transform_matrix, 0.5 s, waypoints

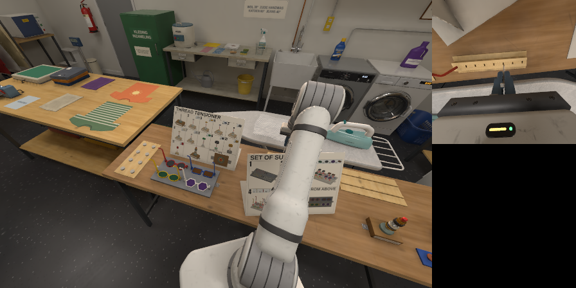R 559 -395 1000, 1 -1 -100, 55 83 0, 3. Base. Head -13 44. Camera 4 132 1637, 70 -16 -69, -22 -97 0
matrix: -0.832 0.554 0.012 0.559 0.554 0.833 -0.006 -0.395 -0.014 0.002 -1.000 1.000; gripper: 0.003
base: 0.000 0.000 0.000
head: -0.226 0.767

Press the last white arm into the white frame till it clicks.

matrix: -0.837 0.547 0.004 0.547 0.547 0.837 0.002 -0.203 -0.002 0.004 -1.000 1.033; gripper: 0.000
